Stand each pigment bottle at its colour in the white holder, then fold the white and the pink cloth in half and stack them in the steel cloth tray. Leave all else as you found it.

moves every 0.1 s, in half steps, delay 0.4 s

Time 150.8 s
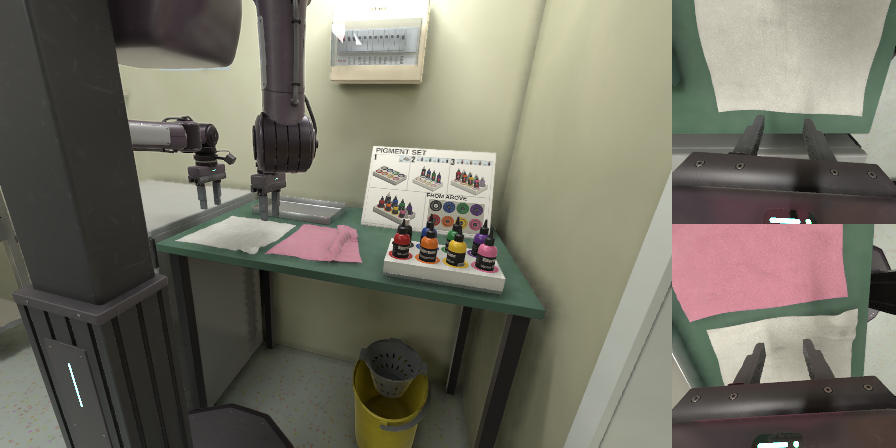C519 R456571461500600499464499407048e482511375 L404570482500600500464500407049e369510399

R502550501 L502552487
R501540498 L502542493500498500500
R499530498 L501532498
R499522498 L500524500
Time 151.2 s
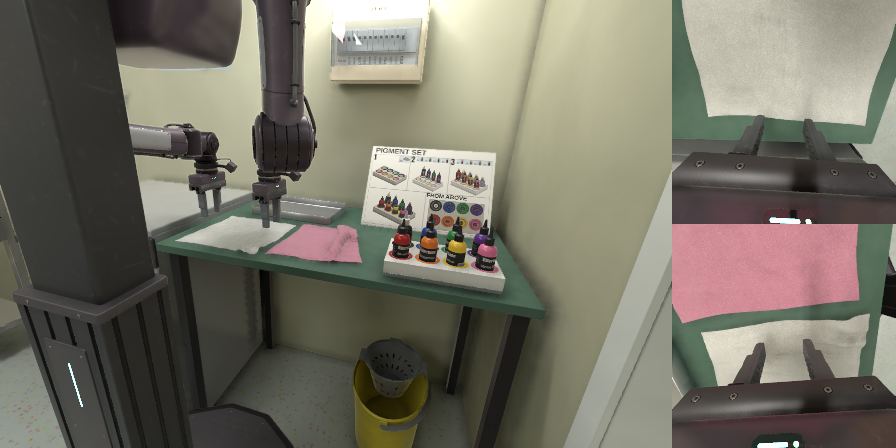C519 R457580462500600500468500405048e481511376 L405579480500600500468500405049e371510397

L500512500
R501502498 L499502498
L499502498501500502497
hold
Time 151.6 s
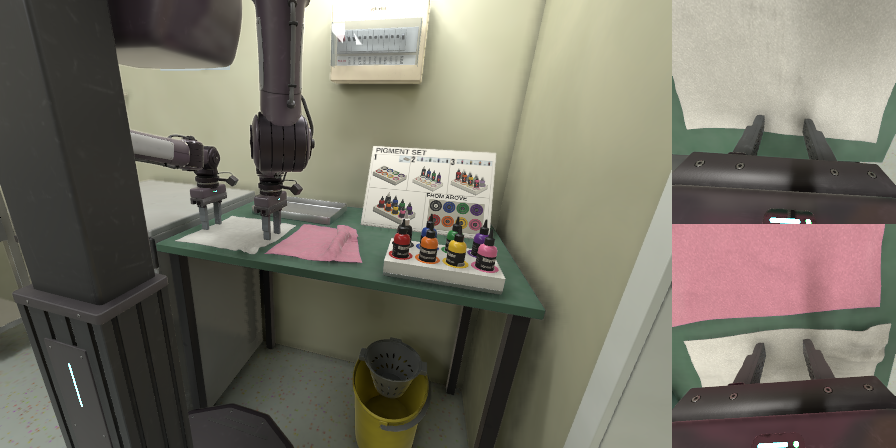C519 R457587462500600500468500405048e480511377 L405587479500600499469499405049e373510398

hold
L499502498500500500509
hold
hold
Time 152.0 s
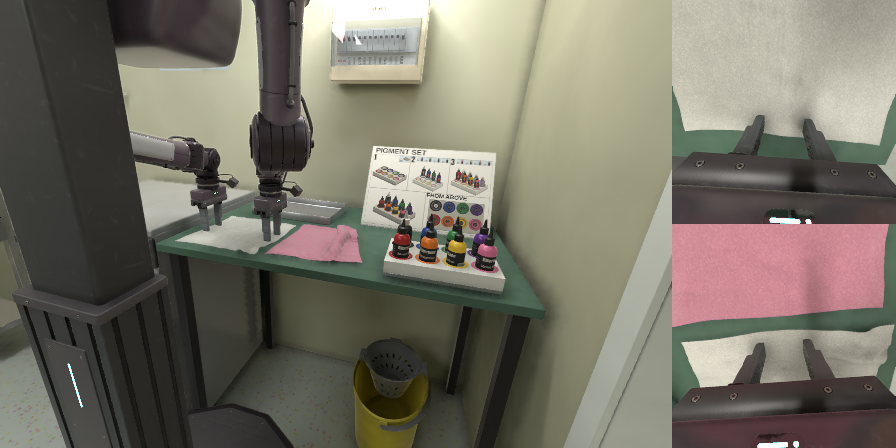C519 R457587462500600500468500405048e480511377 L405587479500600500469500405049e373510398

hold
R501504498
L499504498
R501506498
R501506498500500500490 L499504496500500500490
R503506497500500500490 L498504499500500500490
R503506497500500500490 L498504499498500501490
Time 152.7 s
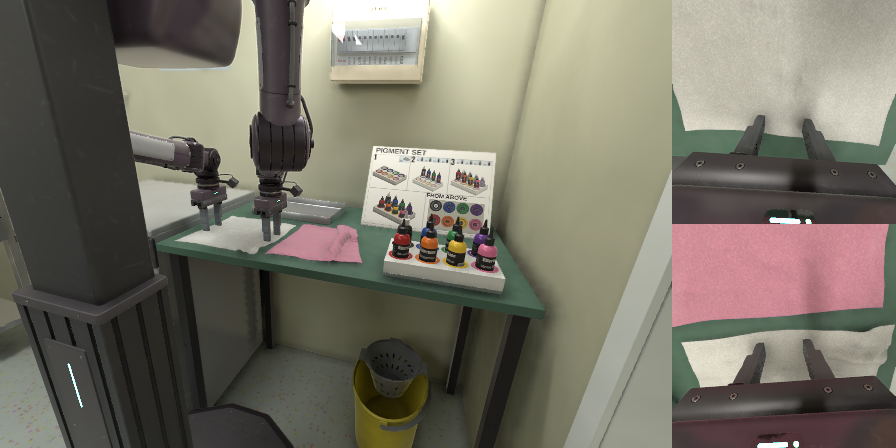C519 R457587462500600500468500405048e480511377 L405587479500600500469500405048e373510398

hold
R501506498500500500490 L497504497500500500500
R503506497499500498490 L497504497500500500490
R503506497500500500490 L497504497500500500490
R501506498500500500500 L499504498500500500490
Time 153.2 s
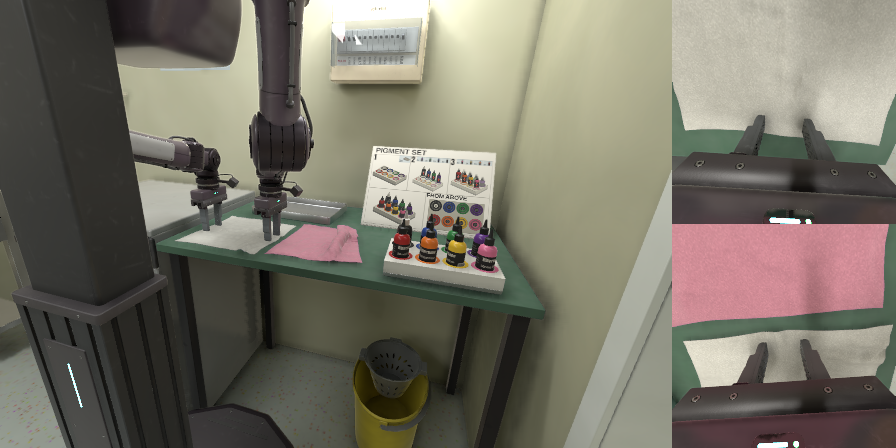C519 R457587462500600500468500405038e480511377 L405587479500600500469500405047e373510399

L499504498498500501490
R503506497500500500490 L499504498498500501490
R503506497500500500490 L499504498500500500491
R503506497500500500490 L499504496500500500494
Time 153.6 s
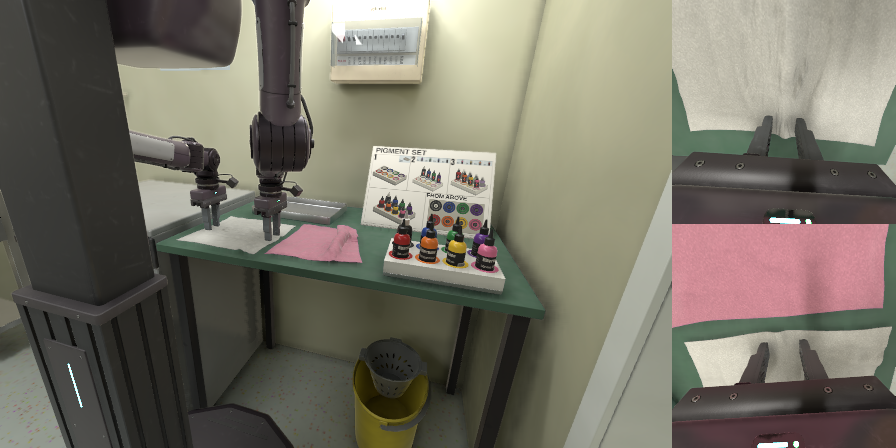C519 R457587462500600500468500405038e480511377 L405587479500600500469500405023e373510398

R501506498500500500490 L498504494500500500495
R501506496500500500494
R501506496500500500495
hold
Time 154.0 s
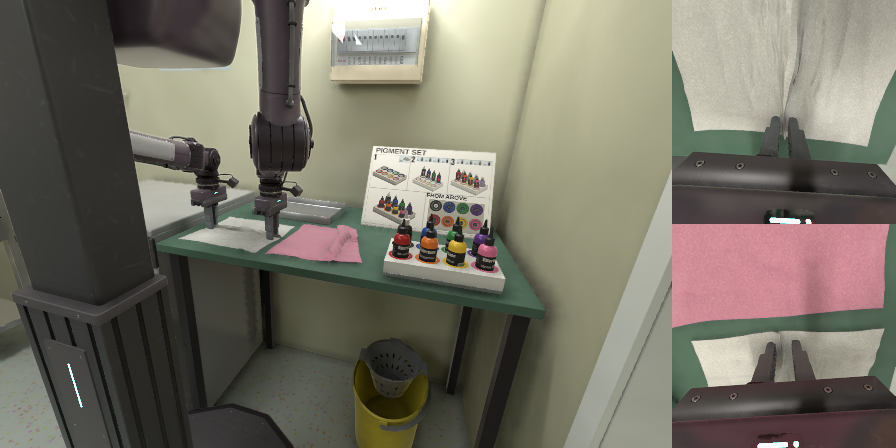C519 R457587462500600500469500405013e480511377 L405587480500600500469500405004e373510398

hold
R500490492 L498488494
R499470490499500498500 L498468494498502501500
R500448494503500497500 L501448496502502499500
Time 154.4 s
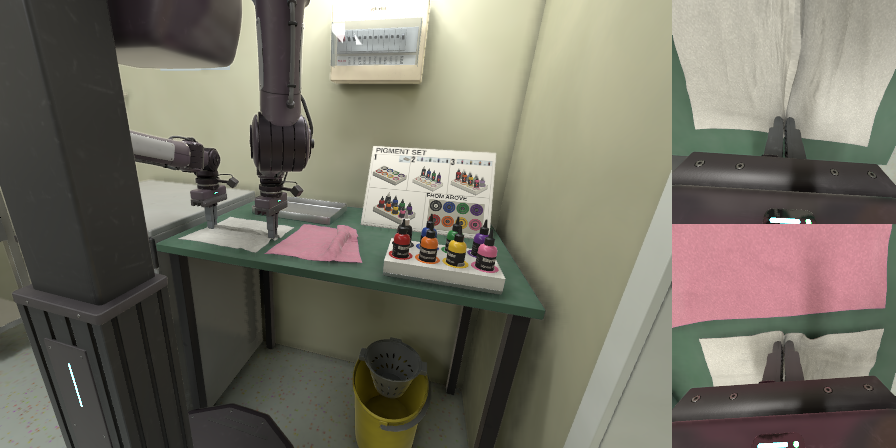C519 R457587463500600500469500405003e480511377 L405587480500600500469500405003e373510398

R498436494506500498500 L501434496504500499500
R499422496508500498500 L499420496507500496500
R502408499510500497500 L500408500509500495500
R506404505510500497500 L504404505510500497500
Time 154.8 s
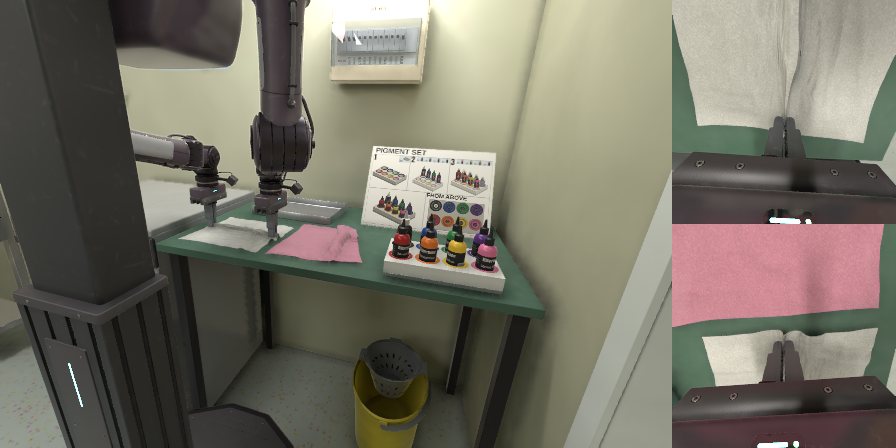C519 R457583462501600500469501405003e482511375 L405582479500600500468500405003e371510397

R508408512510500497500 L509408516512500497500
R521426536511500495500 L522426539513500496500
R536446558513500494500 L536448560513500496500
R546466574513500496500 L547470576513500496500
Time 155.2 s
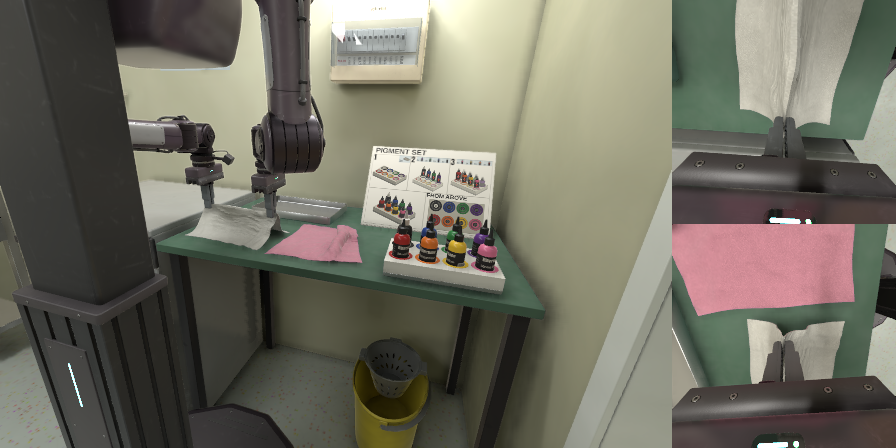C519 R458565462502600507469507405003e487510373 L405564479502600506469506405003e364509395

R551482581513500496500 L551482583513500494500
R553488582513500496500 L553486582513502494500
R551488581513500496500 L553488581513502496500
R551488581513500494500 L553490581513500496500
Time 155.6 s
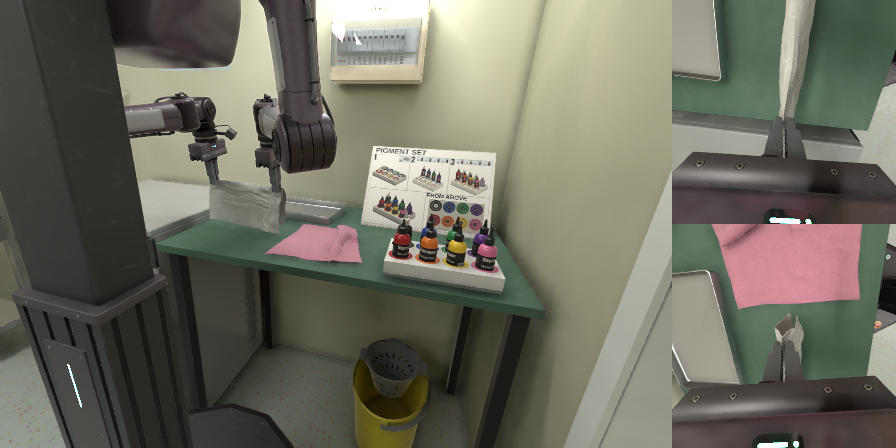C519 R463550471506599516469517406003e490510380 L411550489505599516469516406003e366510405

R551490583515502494500 L551492583513500496500
R551494583515502496500 L551494583513502496500
R551496581513500496500 L551496583515502494500
R551496583513500496500e508480556 L553498582515500494500
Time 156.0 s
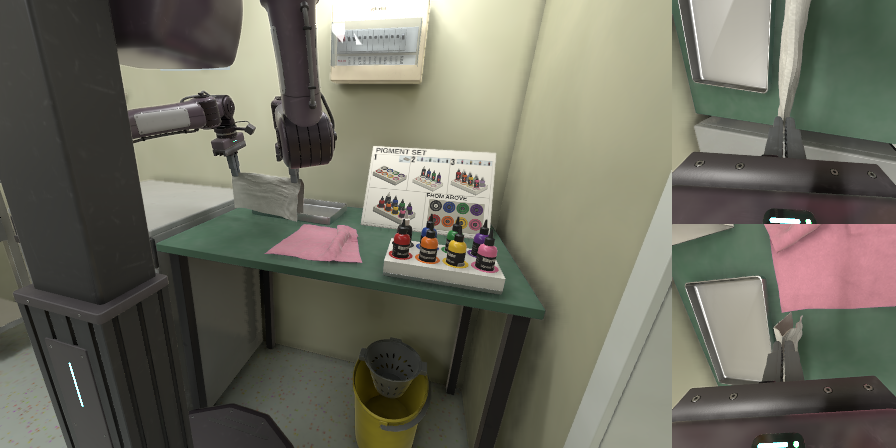C519 R475547490509596525470526408003e489509390 L422547508509597525469526409003e375510419

R551496583515500496500 L553498581513500496500e542472559
R553498581515500496500 L551498581515500496500e540468559
R548502578515500496500 L546502580515500494500e541464555
R538506566513502494500 L538508568513502494500
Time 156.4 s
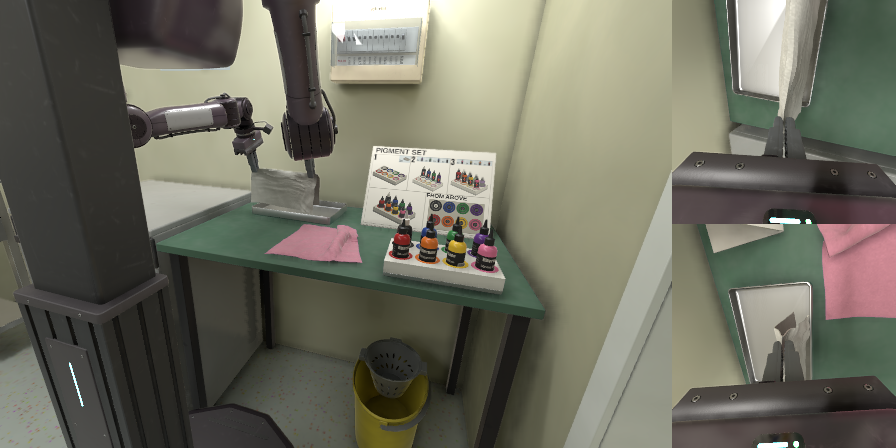C519 R486546509512593534470536412002e490506402 L434547527512593534469536412003e386506431

R528512554511502495500 L531512556513500494500
R522518548512500497500 L524520545511500495500
R519522542512500497500 L519524542512500497500
R515524537512500497500 L513526538512500497500
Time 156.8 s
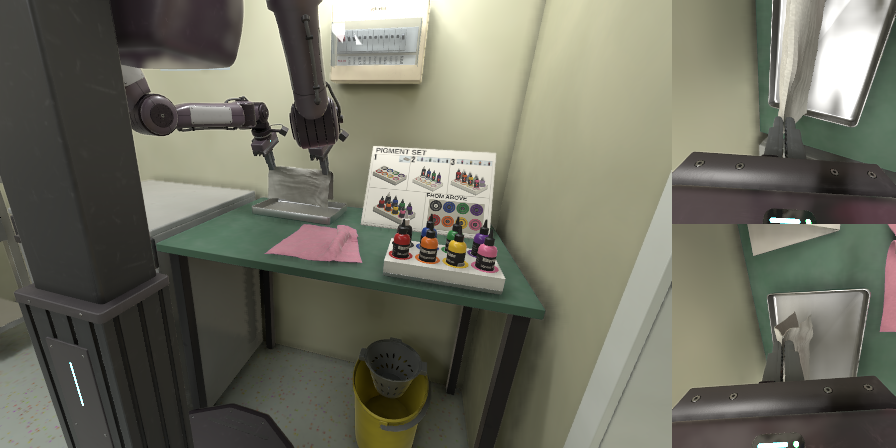C519 R497547527515589544471546416002e492500413 L445547545515589543471545416003e394499443

R511524530510500497500 L511524530510500497500
R506514515506500498500 L504516515506500498500
hold
hold
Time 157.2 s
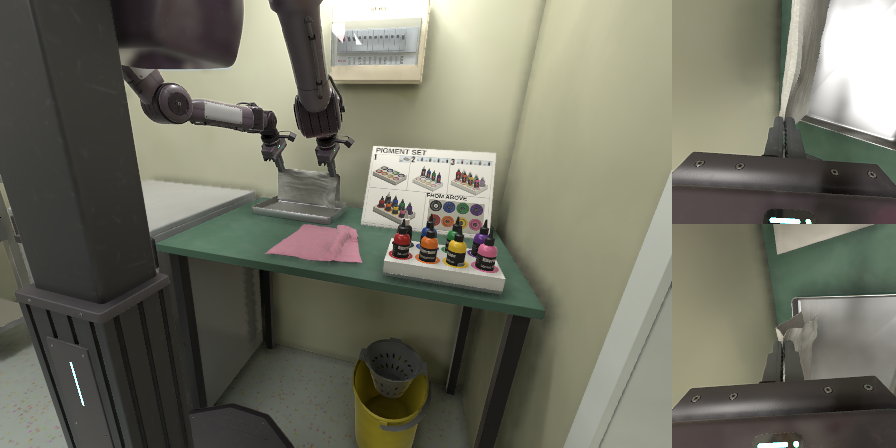C519 R502552538518585550472553420002e492496420 L450552557518585550472553420003e399493450

hold
hold
R499500498
hold
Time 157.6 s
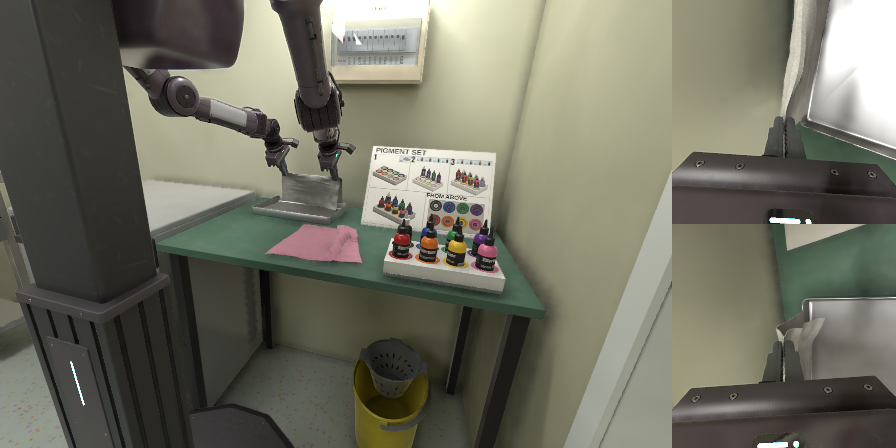C519 R503555542519583553473556422002e492495422 L452555560519583553472556422003e400491452

L495498497
hold
hold
hold
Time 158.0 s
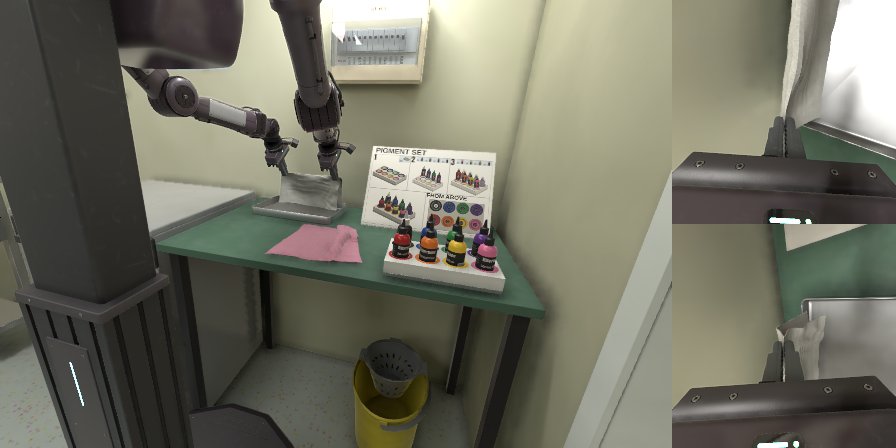C519 R503555541519583553473556422002e492495422 L452555560518583553472556422003e400491452

hold
R499498498
L499496496
hold
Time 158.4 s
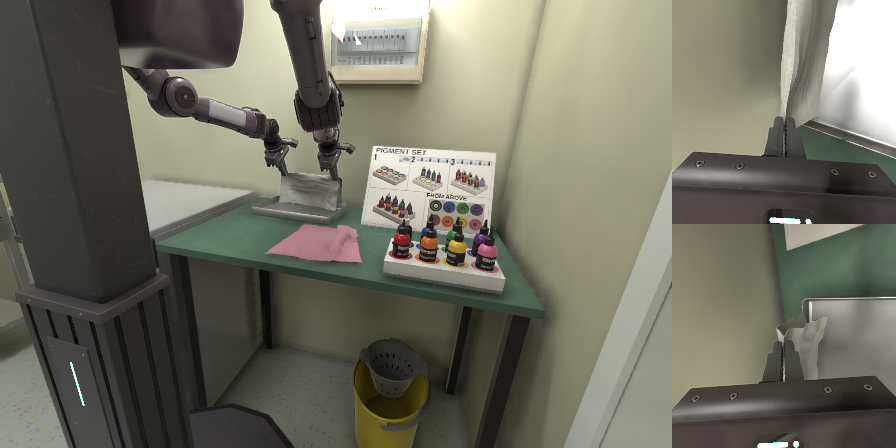C519 R503555541519583553473556422002e492495422 L451555560519583553472556422003e400491452

hold
hold
hold
hold
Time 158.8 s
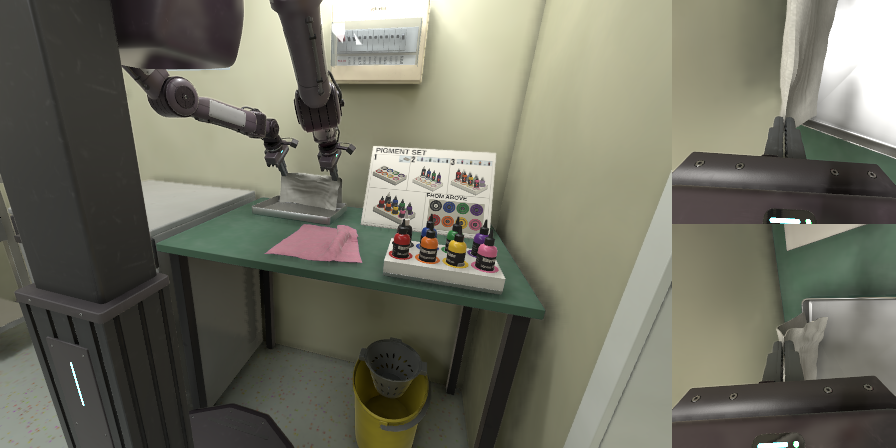C519 R503555542519583553473556422002e492494422 L451555560518583553472556422003e400491452

hold
hold
hold
hold
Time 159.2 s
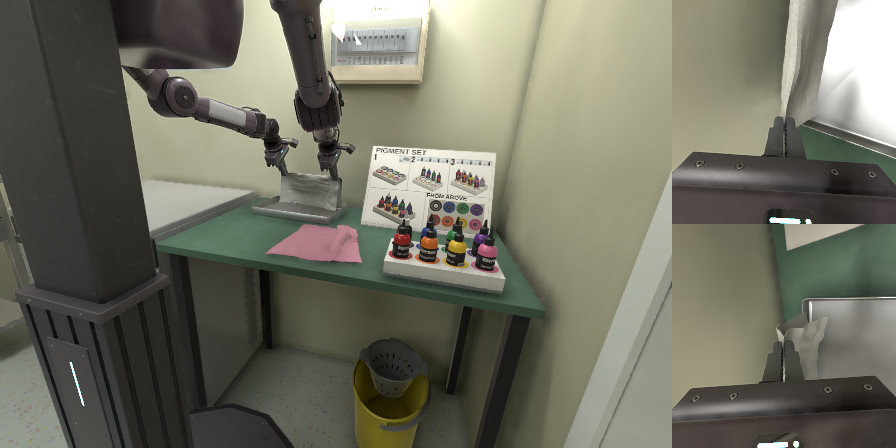C519 R503555541519583553473556422002e492494422 L451555560518583553472556422003e400491452

hold
R494510485 L493510483
R490524472 L489524470
R486536458 L484534459
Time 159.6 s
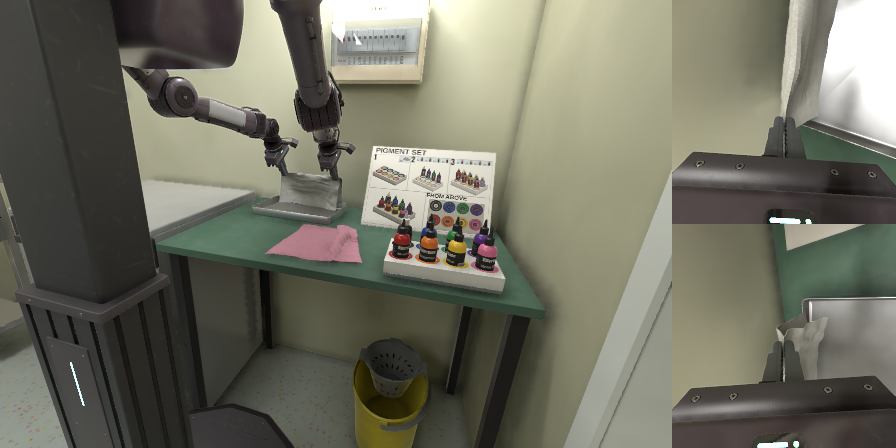C519 R503555541519583553473556422002e492494422 L451555560518583553472556422003e400491452

R484540453 L482540453501500498500
R482548447e505520465 L481546447
R483548449 L481546447
R484548451 L483546449
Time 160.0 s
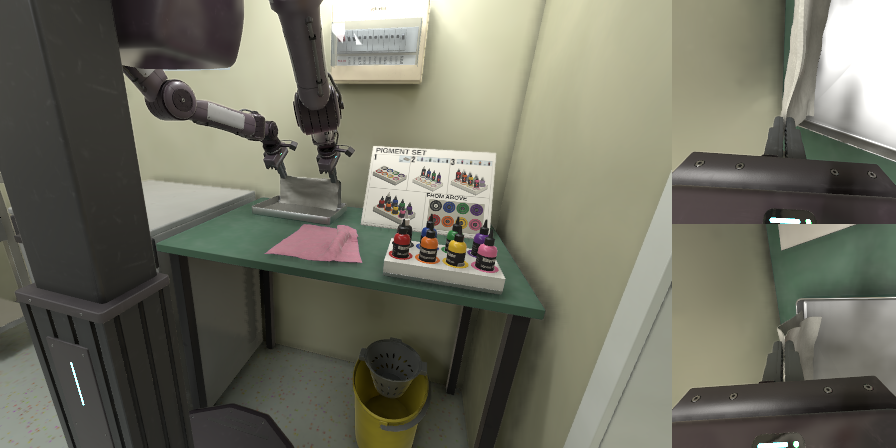C519 R502558538519583553473556422002e492498417 L450559556519583552472556422003e398495447

R484548451 L483548449e483520470
R483548449 L483548449502498499500e481518470
R481546449 L482546451
R485538456 L483536457
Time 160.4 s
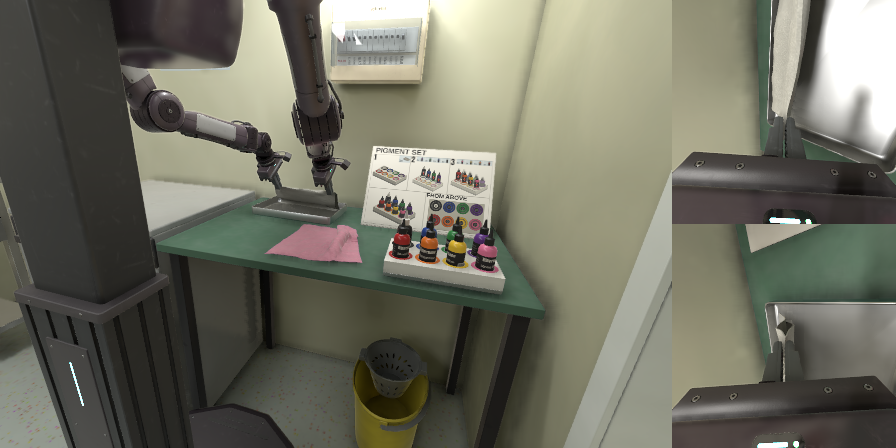C519 R498569527519583553473556422002e492503408 L446569545519583553473556422003e394502437

R489530468502498499522 L488528466500500500521
R495516483 L495514483
R498506494500500500500 L498504494
R500498500
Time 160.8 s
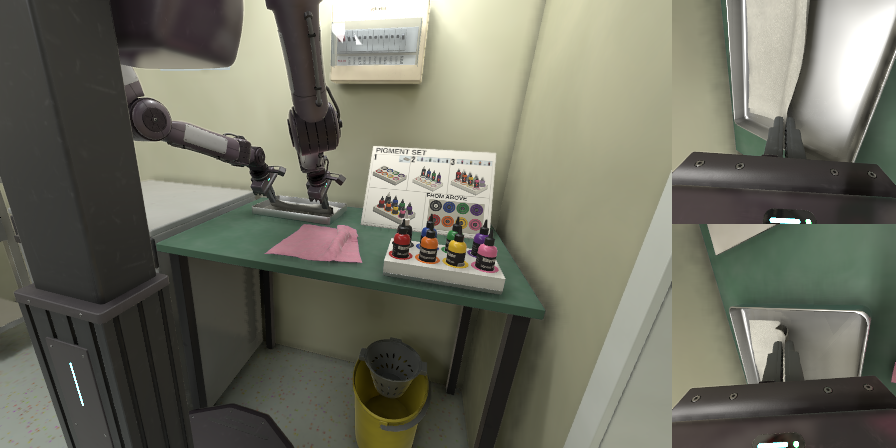C519 R495580516519583553473556422002e491506400 L442580535519582554474557422003e390506429

hold
hold
hold
hold
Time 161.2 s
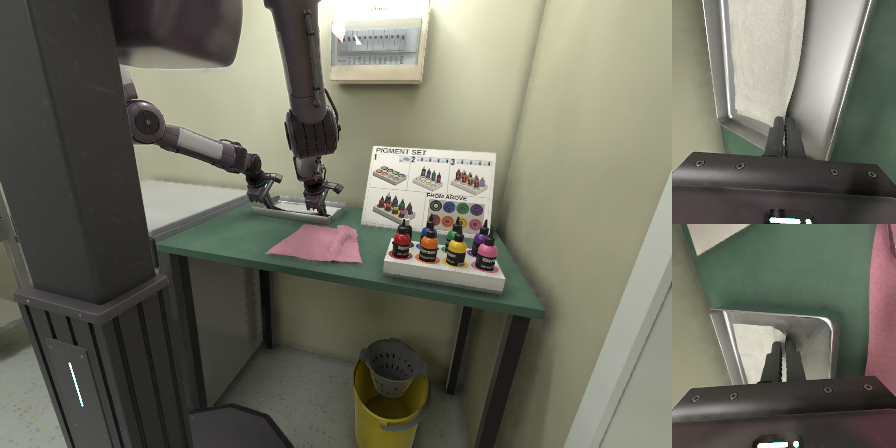C519 R494583514519582554473557422020e491507399 L441583531519582554474557422014e390506427

hold
hold
hold
hold
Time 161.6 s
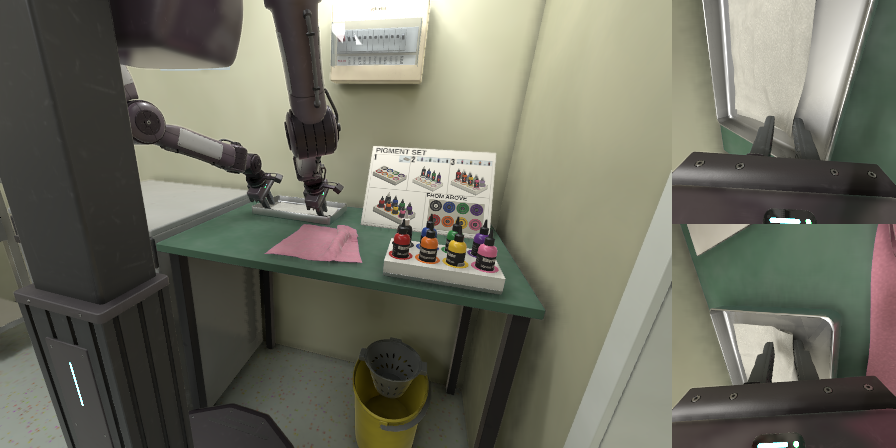C519 R494583514519582554473557422024e491507399 L441583531519582554474557422024e390506427

L502498499
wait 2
L497498497
hold
R498488492
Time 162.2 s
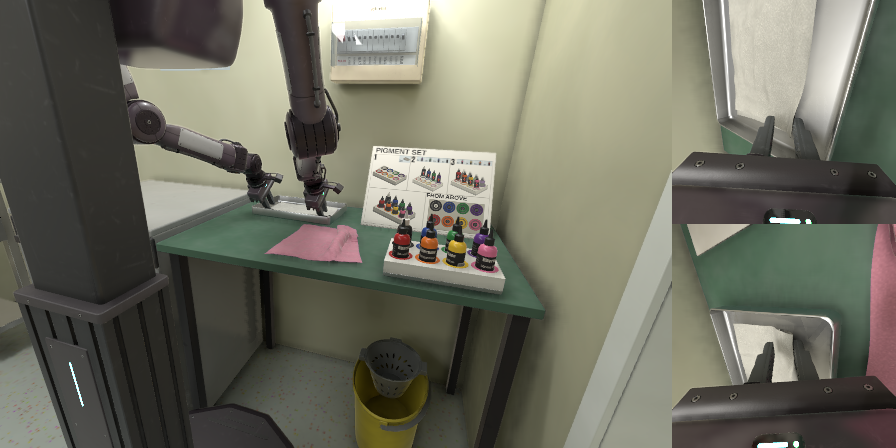C519 R494583514519582554473557422024e491507399 L442582532519582554474557422024e390506428

R492472481 L499498498
R487460468498500501523
R479458458496502501500
R470458446490504503500 L497488490
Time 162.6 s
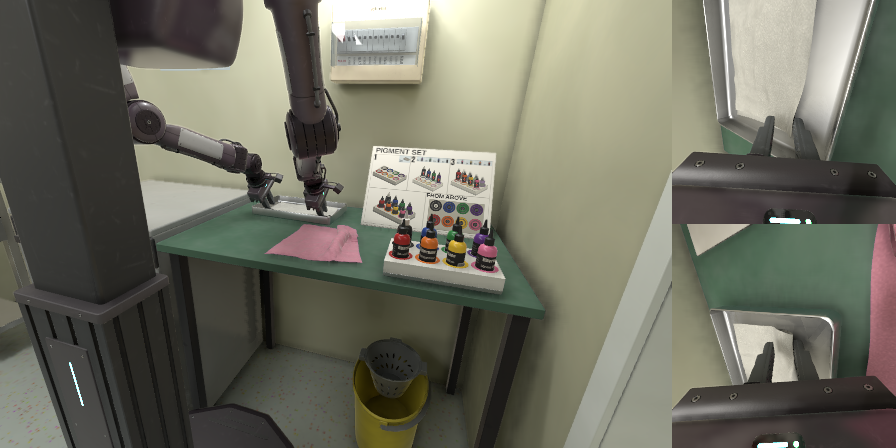C519 R493582513518582554473557422024e491507398 L442583532519582553474557422024e390506427

R455462430483504507500e501506462 L492472481
R452466420480506510500e501506462 L490460472
R462470419481506508500 L491456463
R480472418481506508500 L493462456494502502524
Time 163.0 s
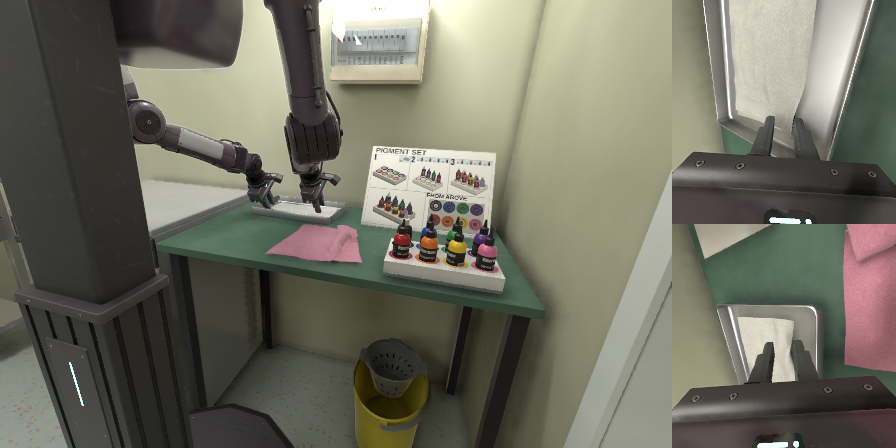C519 R489573505518585550471553420024e492509389 L442582531519582554474557422024e389507426

R498472413478506509500 L497470453489504505500
R512472407476506509500 L498470442484504509500
R519470401478506509500 L500462421478506511500
R521466394478506511500 L499454404474508512500e469504486
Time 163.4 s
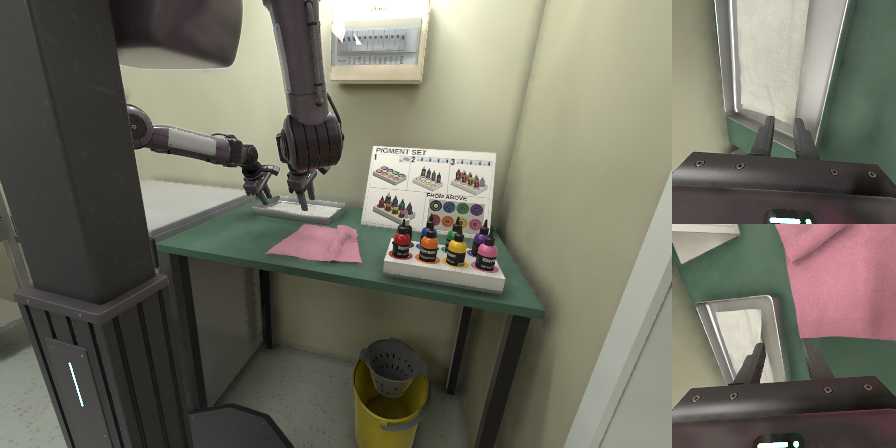C519 R481566487514592537465540415047e492510379 L440573523519583552473555421024e386509418

R523464391476506511500 L499452396472508512500e460504497
R521466392476506509500 L497452397472506512500
R520468396476506509500 L498452399472506512500
R520472411479506508500 L499458411474508512500
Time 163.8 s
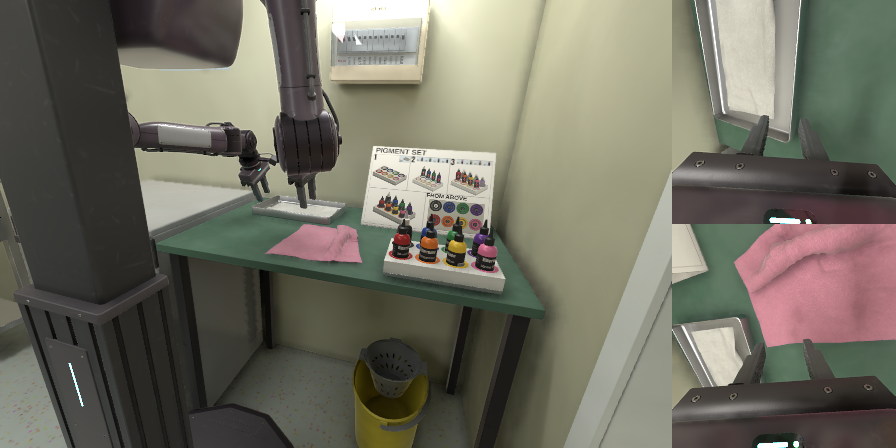C519 R485560466508597521459522412047e490509365 L440565507515591538465541415048e381510413

R514480433485504504500 L499470432476506511500
R509488458490502503500 L499478440480504510500
R505494482494502502500 L499482434483504507500
L498486430485504506500
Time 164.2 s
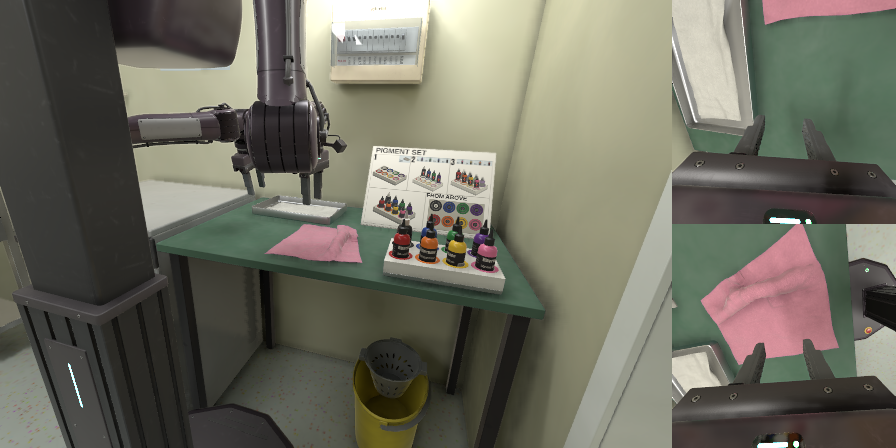C519 R489552444501600504454505411047e484507352 L440555486508598519458520412048e372510415

L497492434485504506500
L497496453489504505500
L498500478
L500500494498500501500
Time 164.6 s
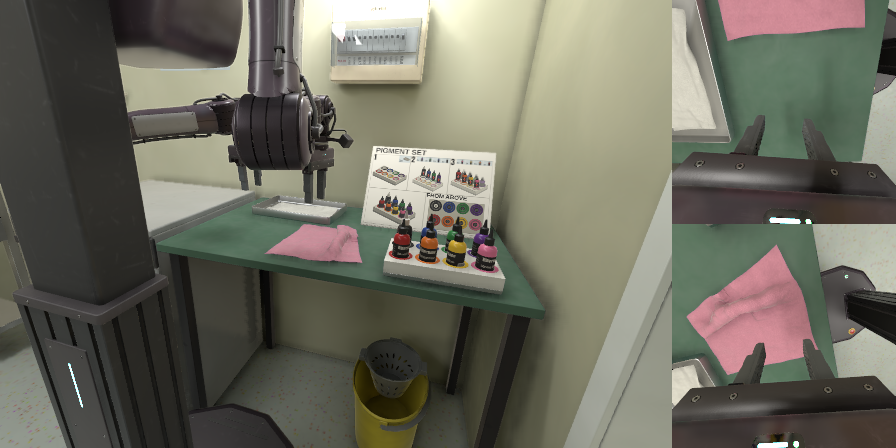C519 R491551439500600500453500412047e483506350 L440551472502600505454506411048e368510417

L500500500
hold
hold
B500499501
